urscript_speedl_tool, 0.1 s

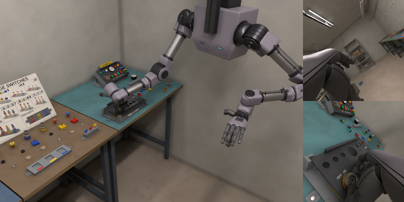R -199 920 1510, 1 100 1, 33 -1 94, 16, tips 15 25 108, 23 67 110, 5 45 62, -12 43 56, -28 40 50. L 341 754 961, -33 77 -55, 39 64 66, 96, tips 15 12 123, 26 -105 124, 5 -106 125, -16 -106 122, -40 -102 103. Base. Camera 981, 1 49 87, 100 -1 0

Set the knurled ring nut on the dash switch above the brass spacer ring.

speedl(in_tool([0.003, 0.001, 0.000, 0.00, 0.00, -0.05]), a=5) # right
rq_move(215) # right
set_thumb([-0.005, -0.050, 0.015]) # right
set_index([0.005, 0.050, 0.020]) # right
set_middle([0.000, 0.000, 0.000]) # right
set_ring([0.000, 0.000, 0.000]) # right
set_little([0.000, 0.000, 0.000]) # right
speedl(in_tool([0.000, 0.000, 0.000, 0.00, 0.00, 0.00]), a=5) # left
rq_move(0) # left
set_thumb([0.000, 0.000, 0.000]) # left
set_index([0.000, 0.000, 0.000]) # left
set_middle([0.000, 0.000, 0.000]) # left
set_ring([0.000, 0.000, 0.000]) # left
set_little([0.000, 0.000, 0.000]) # left
set_base([0.000, 0.000, 0.00])
